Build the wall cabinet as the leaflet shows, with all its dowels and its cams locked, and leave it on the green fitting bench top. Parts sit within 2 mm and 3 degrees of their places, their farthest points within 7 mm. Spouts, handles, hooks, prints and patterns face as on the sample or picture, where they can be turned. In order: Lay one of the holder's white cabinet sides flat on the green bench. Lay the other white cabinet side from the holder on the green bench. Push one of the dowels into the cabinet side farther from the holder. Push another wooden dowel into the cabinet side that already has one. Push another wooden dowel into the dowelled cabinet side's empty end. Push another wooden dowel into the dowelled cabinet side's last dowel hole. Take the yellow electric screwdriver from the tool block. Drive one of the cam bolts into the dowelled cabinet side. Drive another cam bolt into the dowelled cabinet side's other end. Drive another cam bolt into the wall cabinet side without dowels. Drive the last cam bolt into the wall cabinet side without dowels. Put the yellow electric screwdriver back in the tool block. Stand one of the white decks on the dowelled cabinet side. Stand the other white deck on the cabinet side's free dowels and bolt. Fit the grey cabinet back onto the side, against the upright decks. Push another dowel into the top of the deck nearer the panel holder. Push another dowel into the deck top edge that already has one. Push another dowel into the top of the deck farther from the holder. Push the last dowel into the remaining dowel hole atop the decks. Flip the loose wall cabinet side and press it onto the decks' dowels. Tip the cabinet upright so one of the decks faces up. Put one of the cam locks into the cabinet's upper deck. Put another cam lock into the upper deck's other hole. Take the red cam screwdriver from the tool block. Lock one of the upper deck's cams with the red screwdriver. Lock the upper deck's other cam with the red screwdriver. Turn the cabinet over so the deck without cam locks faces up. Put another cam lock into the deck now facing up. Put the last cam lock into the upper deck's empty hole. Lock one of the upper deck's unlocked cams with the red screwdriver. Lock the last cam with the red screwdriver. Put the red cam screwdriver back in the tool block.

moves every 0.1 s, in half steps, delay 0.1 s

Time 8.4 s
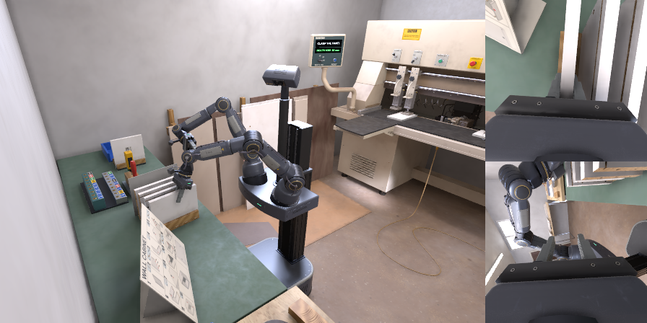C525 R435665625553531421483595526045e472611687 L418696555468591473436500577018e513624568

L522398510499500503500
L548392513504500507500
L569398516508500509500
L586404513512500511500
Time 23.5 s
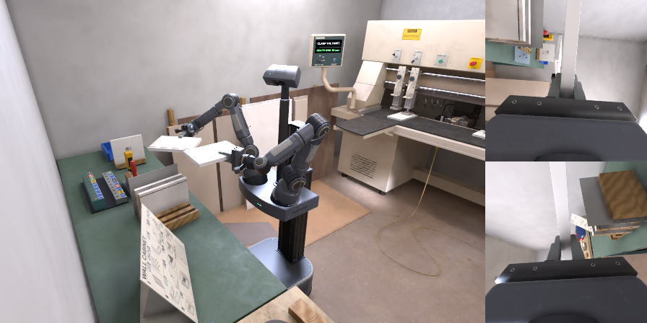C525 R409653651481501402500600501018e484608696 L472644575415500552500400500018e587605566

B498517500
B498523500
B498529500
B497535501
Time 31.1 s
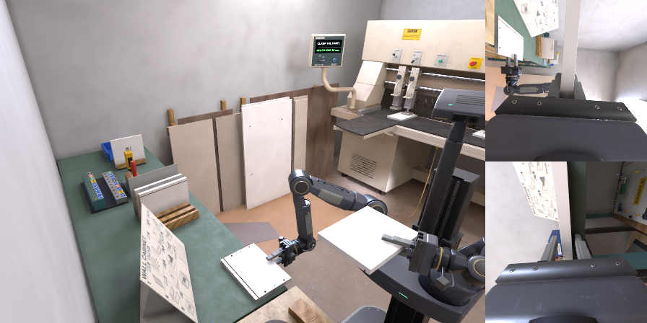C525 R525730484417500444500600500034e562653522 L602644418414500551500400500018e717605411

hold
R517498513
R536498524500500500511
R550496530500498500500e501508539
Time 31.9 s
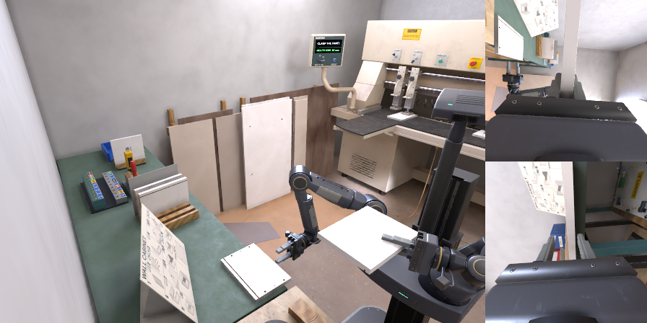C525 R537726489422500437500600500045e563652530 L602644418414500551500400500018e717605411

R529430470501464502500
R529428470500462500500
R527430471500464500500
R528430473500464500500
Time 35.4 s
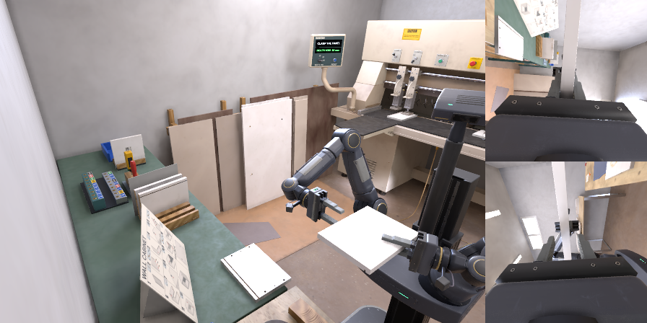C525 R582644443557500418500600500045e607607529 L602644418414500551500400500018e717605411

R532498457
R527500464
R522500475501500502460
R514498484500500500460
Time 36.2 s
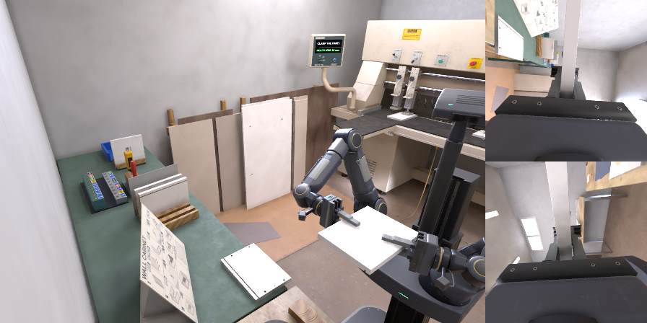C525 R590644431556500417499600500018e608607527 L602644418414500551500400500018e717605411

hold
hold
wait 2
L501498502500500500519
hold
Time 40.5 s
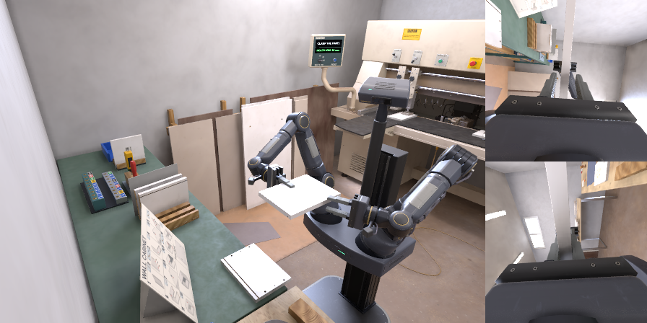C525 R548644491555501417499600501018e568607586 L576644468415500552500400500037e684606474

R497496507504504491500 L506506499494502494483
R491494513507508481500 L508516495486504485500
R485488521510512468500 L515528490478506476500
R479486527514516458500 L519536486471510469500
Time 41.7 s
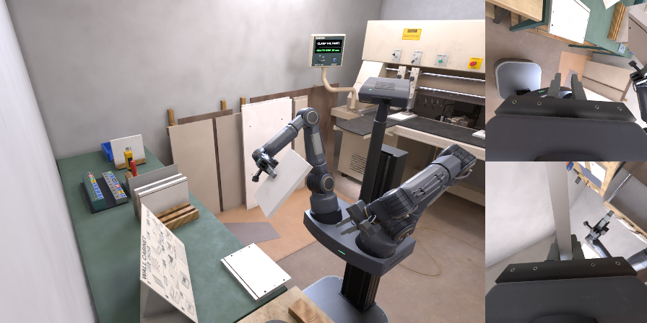C525 R534638506520494402579560513018e581605598 L587666457453579539449439560020e682605473

R473490533506520445500 L531542471460512459500
R473490533502520442500 L532540468460512459500
R475492535497520443500 L530536469461510461500
R473494533496522444500 L526530474467510466500
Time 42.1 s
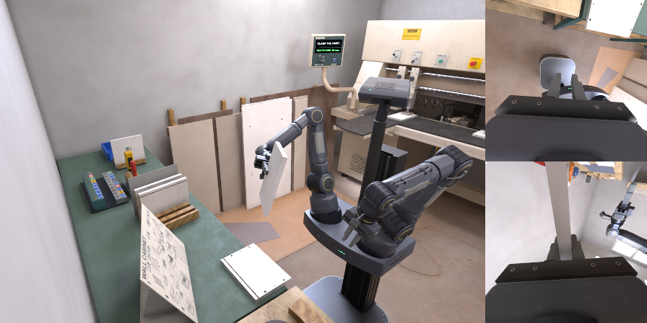C525 R528637514502494400598521501018e588604602 L593675450482597517442476578020e676605470

R475496532496522444500 L522522482474508474500
R477498531492520446500 L516514488484504482500
R473504533489522445500 L510506494492502491500
R472512534488522446500
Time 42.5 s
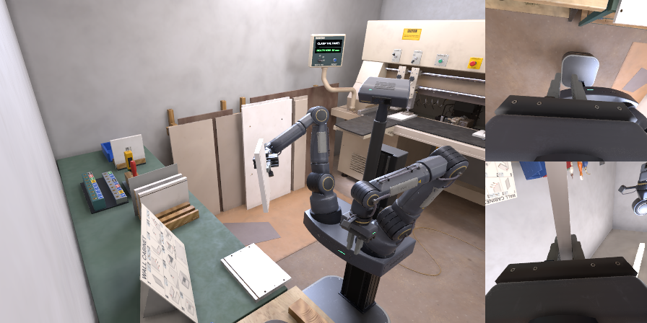C525 R522638520483494402596478485018e595605605 L597680446500600500443500583020e671604467

R472520534485522446500
R471526532482522448500
R466534533480524449500
R466542533476522451500
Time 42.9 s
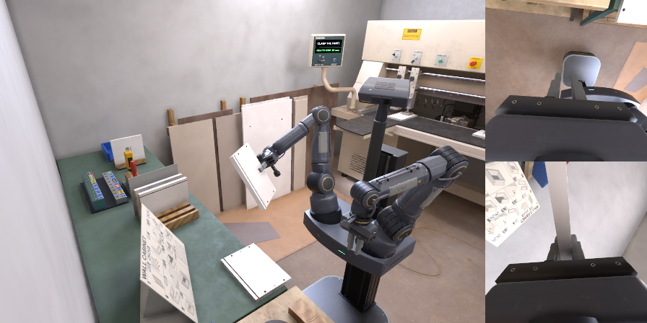C525 R515643528463494407575440474018e598605606 L597680446500600500444500583020e671604467

R466550533473522453500
R464558532472524451500
R460570534470526453500
R457582534471526457500
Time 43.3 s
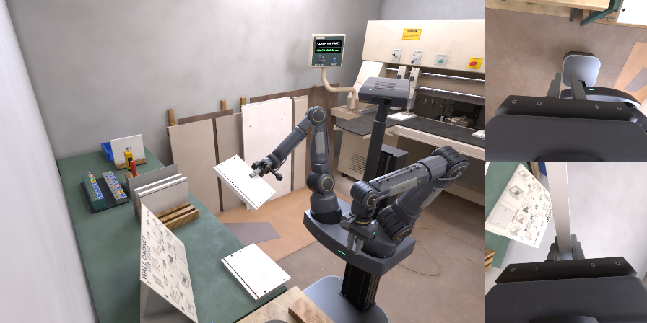C525 R506656535445494417542412478018e593604603 L597680446500600500444500583020e671604467

R455600533474524462500
R454614531476524465500
R454618529480522475500
R458618524484518482500
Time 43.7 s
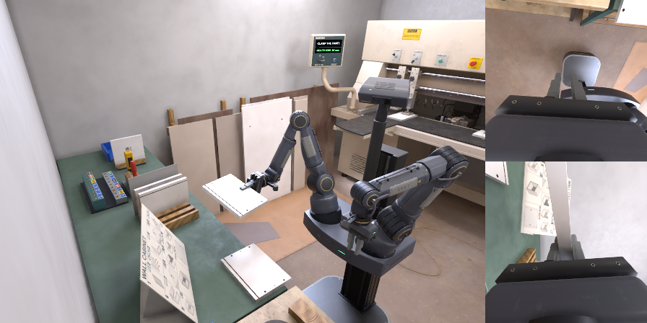C525 R496679542429498430512401490018e571607594 L597680446500600500444500583020e671604467

R460618518488514489500
R463616516491514494500
R465616515492514495500 L503500501
R466616514492512495500e405616477
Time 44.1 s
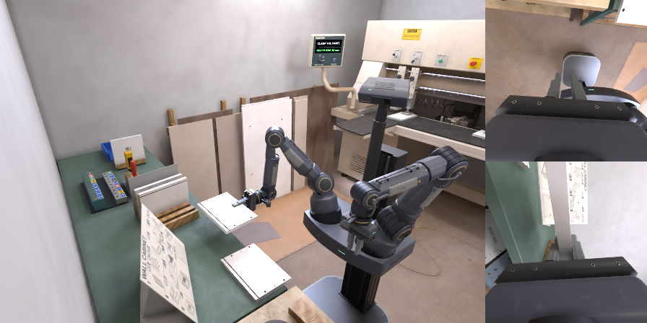C525 R487706546420500439503400497018e541625585 L597680446500600500444500583020e671604467

R478600509493508497500e429604481
R492582505496504500500
R499556503498502501500
R500532500502502499516
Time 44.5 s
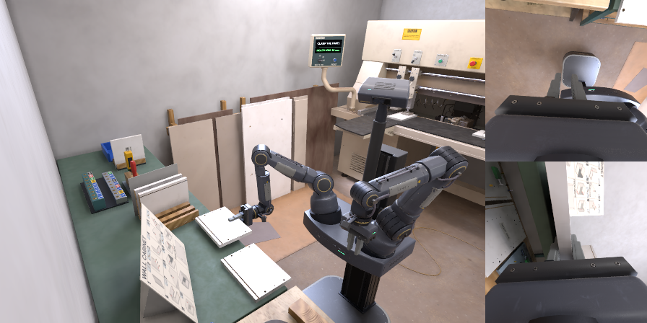C525 R482727548417500444500400501018e524648582 L597680446500600500444500583020e671604467

R502514499
R502504499499500503500
hold
hold
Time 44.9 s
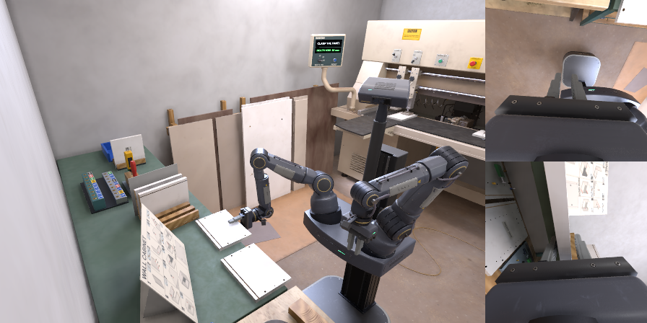C525 R482730548417500444500400500034e522652581 L597680446500600500444500583020e671604467

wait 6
L502500499
hold
hold
L503498501
R505498504 L501498502
R520498513 L493504507500494500500
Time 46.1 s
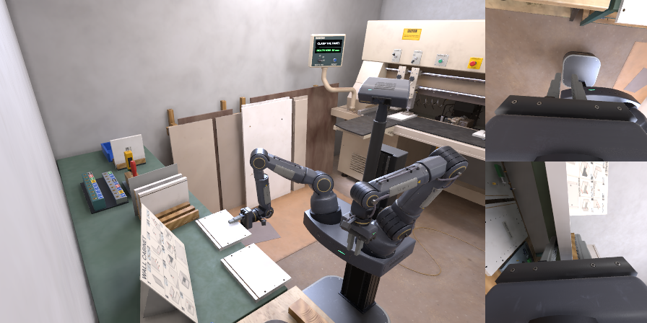C525 R482730548417500444500400500034e522653581 L597680446500600500444500583020e671604467

R539498525e500506531 L479510515500486500500
R559498538e504510563 L464516525500476500500
R571496550e512512591 L452520532498470501500
R560476540e522488581 L447522536498466501500
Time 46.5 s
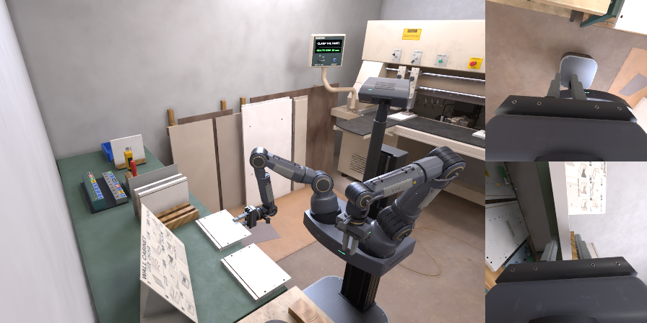C525 R490730553417500444500400500034e522654589 L592682449500600500435500576020e666604466

R545452524501496502500 L443524538500464500500
R535438495504486507500 L444526535500464500500
R535436473510474513500 L444526535501464502500
R542440455517462520500 L444524535501464502500
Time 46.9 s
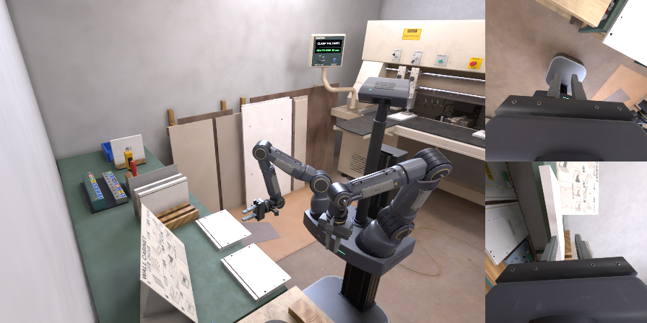C525 R500722558419499441502400499034e528647599 L580688457501600500418501557020e654605463

R550448448521454527500 L445522537501464502500
R557456448524450530500 L445524537499464503500
R566462454525452532500 L445524537498464501500
R570470465525454532500 L446522534500464500500
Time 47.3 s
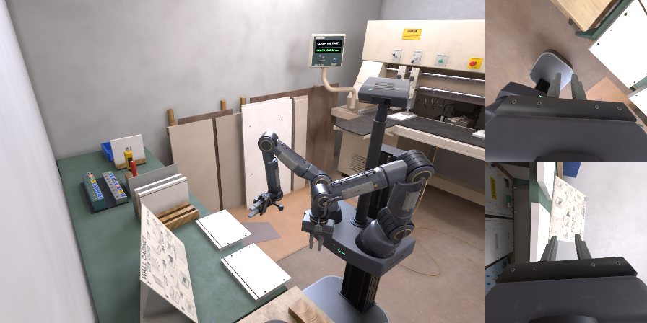C525 R510711547442498418522403487034e535634596 L567693465500600500405500532020e640606463

R571476474526454533500 L449522532501466502500
R571482482525454536500 L462518526501474502500
R574486489524456539500 L476510518501484502500
R573492497525456541500 L489504509500492500500
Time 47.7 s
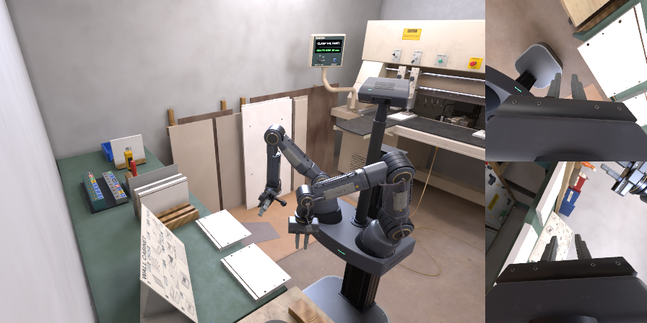C525 R525706541473504404550416482034e543625594 L556698471500600500400500509020e628609466

R571498505525458541500
R567504513524458539500
R564508519524458539500
R559514527524458542500 L502498499
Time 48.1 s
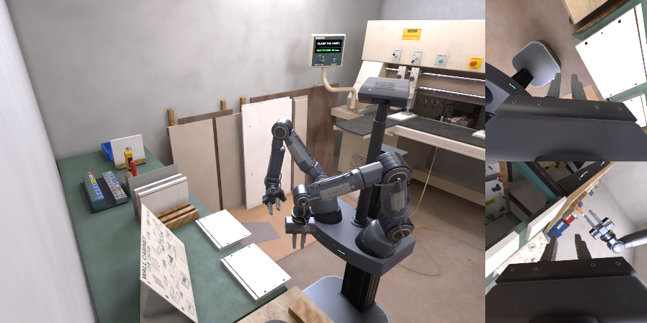C525 R540705542500519402578438488034e552617594 L555699473501600500400501505020e626609467

R554516534524460542500
R549518540524458542500
R545520545524458542500
R538522549523458540500
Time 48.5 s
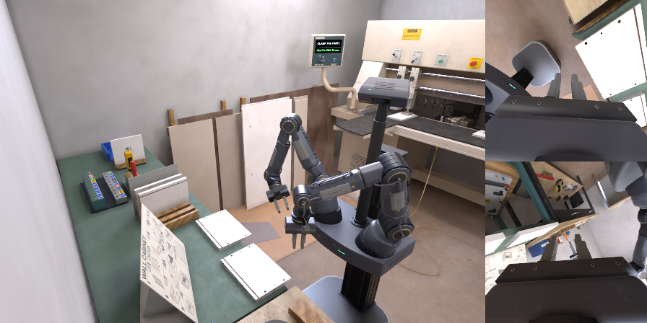C525 R552709549520539410594466506034e562611595 L554699473501600500400501506020e626609467

R534522554523458540500
R525522560524458542500
R520522563524458542500
R515520566524458539500
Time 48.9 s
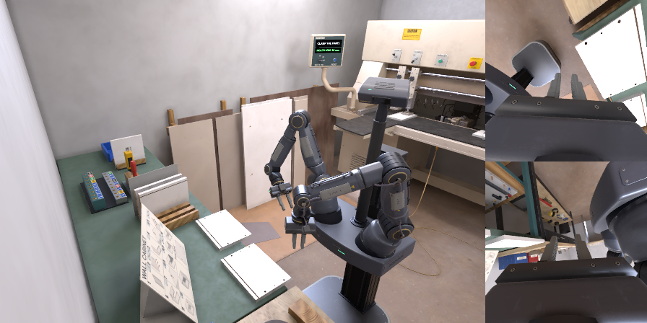C525 R558714561530561427594492532034e574607597 L554699472501600500400501506020e626609467

R510516569523456537500
R501514573525456536500
R494512574526456538500
R490506575525456536500
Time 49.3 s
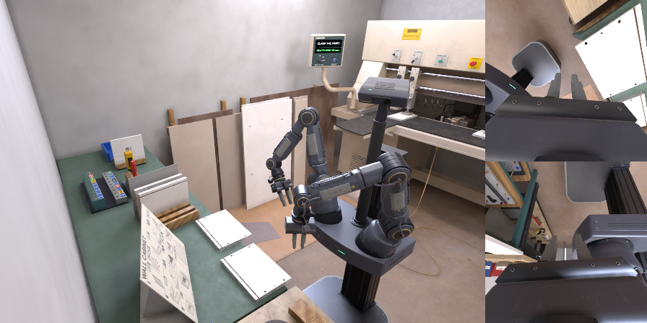C525 R560718576529581450579509561034e585604600 L554699472501600500400501506020e626609467

R487500577527456535500
R482496577528456534500
R478492575530456533500
R476488571528458530500
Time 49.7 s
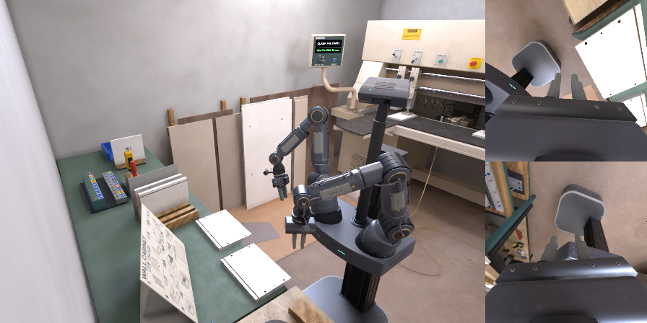C525 R557718592518595475551513585034e598604602 L554699472501600500400501506020e626609467

R475484565526460526500
R480486550522470520500
R488490533516480514500
R495494515507490507500
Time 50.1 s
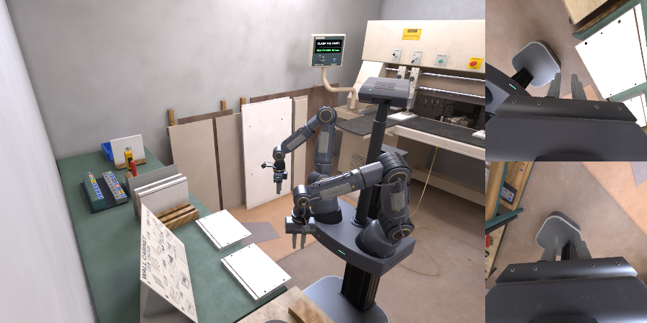C525 R551716606503600496523503597034e607604603 L554699472501600500400501506020e626609467

R500496504
hold
hold
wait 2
R502500499
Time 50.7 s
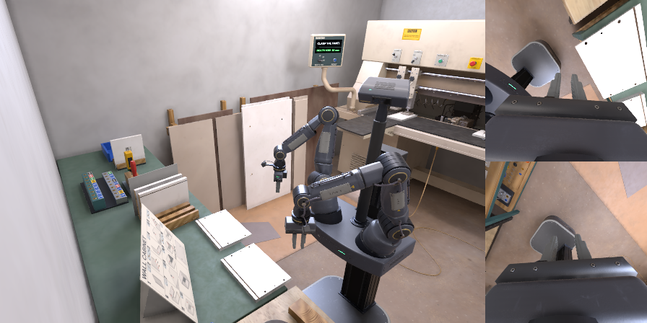C525 R550715608500600500519500598034e609604603 L554699472501600500400501506020e626609467

R503500498
hold
hold
hold
R502494499 L503496501
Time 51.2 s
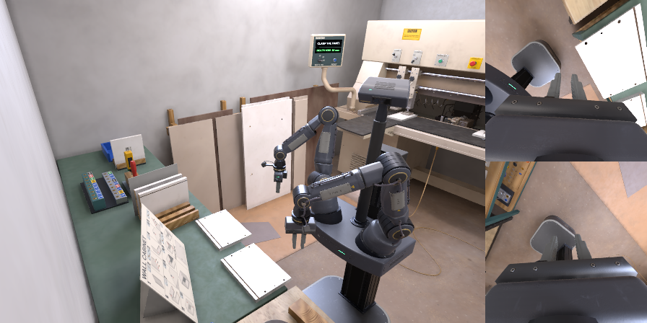C525 R551715608500600500519500598034e609604603 L554699472501600500400501506020e626609467

R502482499e500486504 L503482501e503482501
R503466501e499468506 L503464501e503464501
R501452502e502456503 L502452499e503454501
R503446501e510458501 L502446499e504454500
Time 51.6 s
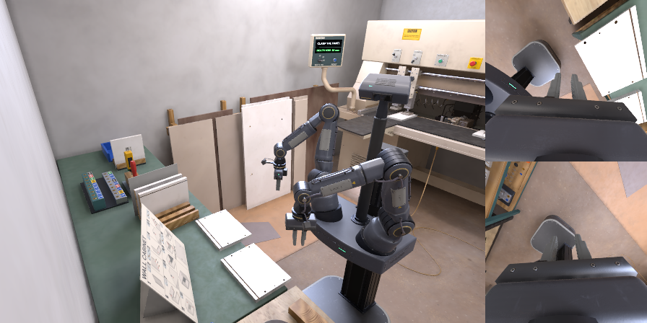C525 R551710608500600500519500598034e610601603 L555693473500600500400500506020e626606467

R502452499e506460501 L502452499e503458501
R502458499e500458500 L503458501e503458501
R503462501e494458499 L503464501e500460500
R503470501e489456497 L502470499e497460499
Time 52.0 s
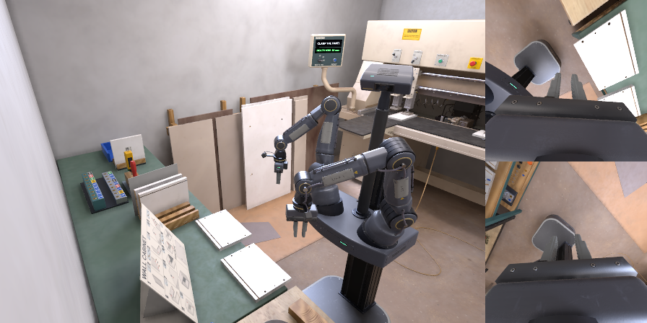C525 R550700608500600500519500598034e611592604 L554683473500600500400500506020e627596467

R503484501e487472499 L502484499e497476499
hold
hold
hold
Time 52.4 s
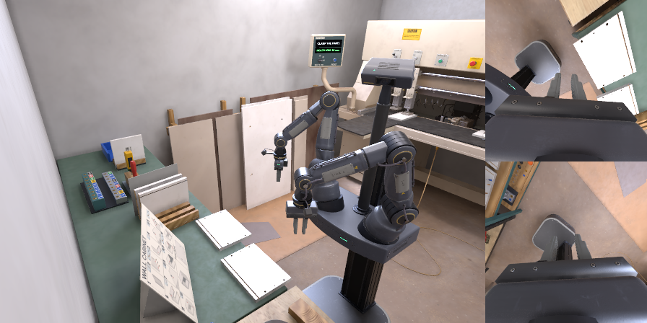C525 R551697608500600500519500598034e609586603 L554681472501600500400501506020e626591467

hold
R502498499 L503498501
hold
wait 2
B501497498
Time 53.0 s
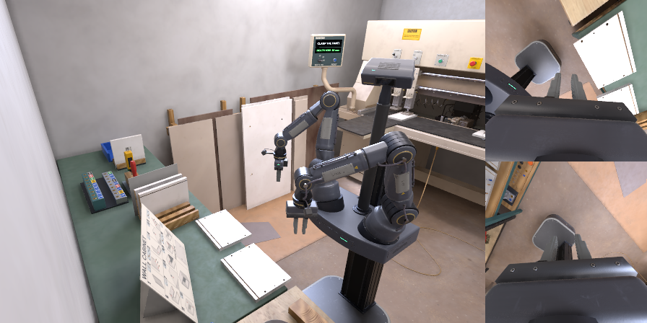C525 R550697608500600500519500598034e609586603 L554681473501600500400501506020e626591467

B504492495
B508486491
B511479487
B514472482
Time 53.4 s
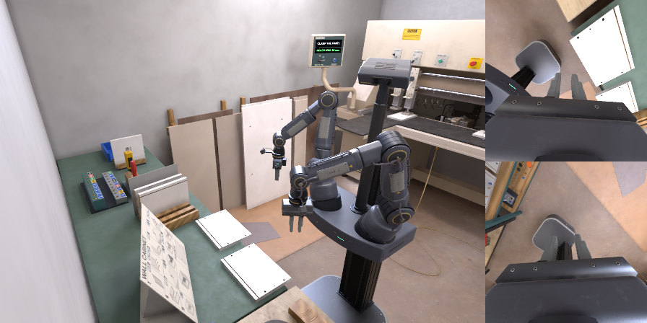C525 R548697611500600500521500598034e607586605 L549680476500600500400500508020e622591469

B517467479
B519462476
B521457473
B523453470
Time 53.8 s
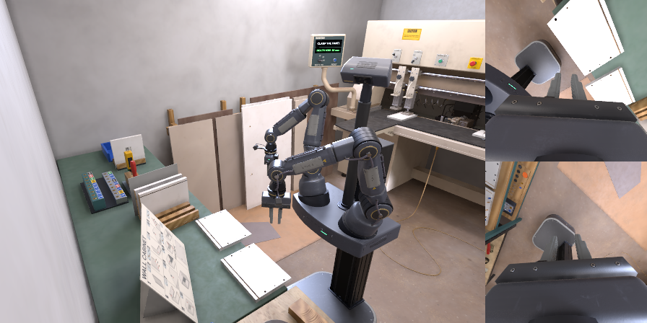C525 R538697626500600500527500596034e597586615 L530681491501600500401501514020e604591478

B526448467
B528444464
B529440462
B530437461
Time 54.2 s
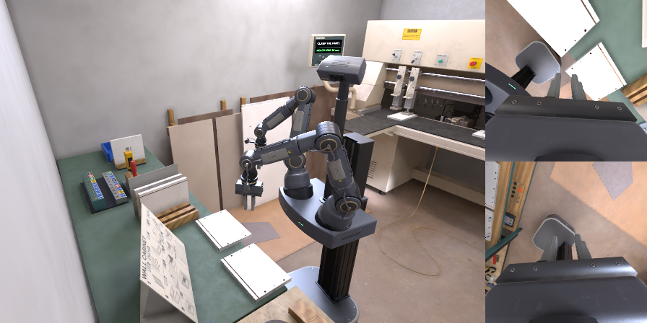C525 R525697649500600500537500593034e583586631 L503681516501600500403501524020e577591494

B531436460
B531435459
B532433458
B531435459
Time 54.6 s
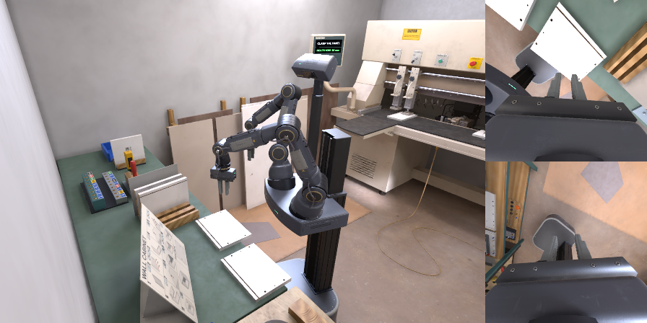C525 R512697679500600500548500588034e569586654 L475681549501600500407501536020e545591519

L504498500501500502500 B532435458
B530438460
B530437461
B529441463
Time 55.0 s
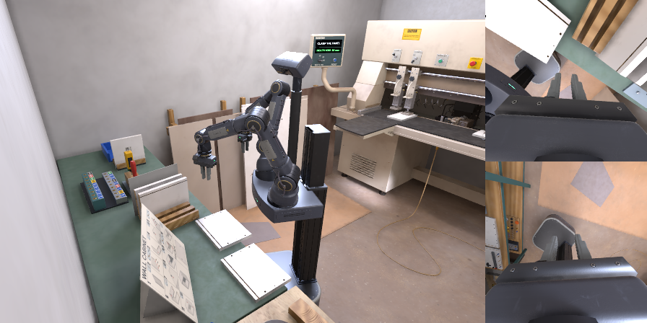C525 R504697710500600500558500581034e556586678 L450681586500600500412500547020e517591546

B527445466
L505498492 B526447467
B523453470
B521458473
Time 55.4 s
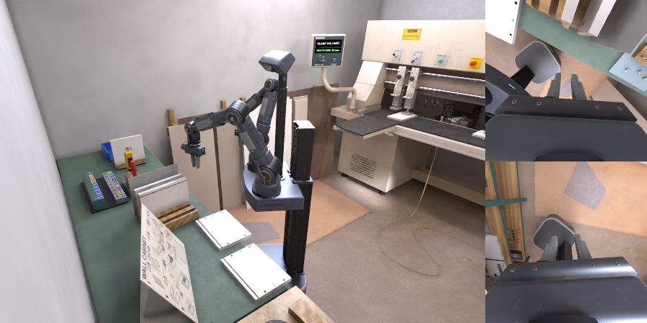C525 R500697737500600500566500575034e548586701 L434680618500600500417500556020e494591574

B518463476
B516468480
B513474484
B510481488
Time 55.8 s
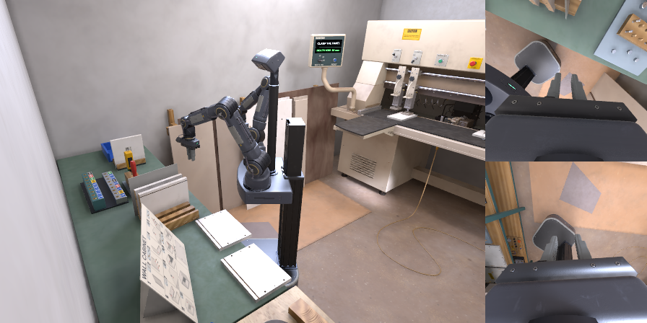C525 R498697755500600500571501570034e544586716 L425680641500600500421500561020e481591594

B507487491
B504493495
B504500498
B512508500
